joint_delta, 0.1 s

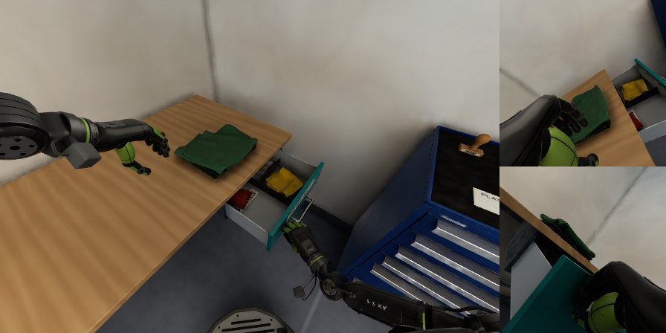R joints 1 46 -59 94 -100 -39 138, 402 -172 721, 68 25 -69, 64 26 72, 6, tips 15 36 124, 21 58 126, 4 57 126, -13 58 122, -28 60 110. L joints 91 70 -74 128 80 -59 29, 435 179 1099, 16 -12 -98, -80 56 -20, 40, tips 15 -19 124, 21 -74 125, 4 -74 125, -13 -75 122, -27 -77 109. Torso joints 433. Base. Head -6 46. Camera 101 -8 1403, 69 -7 -72, -10 -100 0

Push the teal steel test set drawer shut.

R521473501484505521487503t500500500i501504501m500500500r500500500l501500500 L500500500500500500499500t500500500i500500500m500500500r500500500l500500500 B500500500 E501500
